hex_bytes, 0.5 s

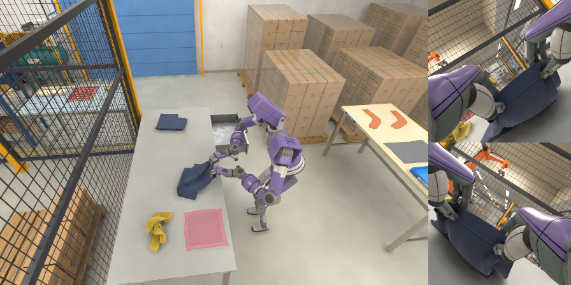R -9 1348 1217, -63 74 -23, -69 -68 -25, 0, tips 17 47 121, 24 58 125, 4 55 124, -13 52 122. L 1 1348 1106, -66 74 12, 73 67 -13, 0, tips 15 -46 121, 17 -60 126, 4 -56 125, -13 -51 122. Base. Camera 2262, 0 68 74, 100 -1 0

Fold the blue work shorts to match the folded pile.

8B447F82669B8037FEFFF80080080080080080080080080080080080089FB9A8139557E1800FFF800800800800800800800800800800800800800800800
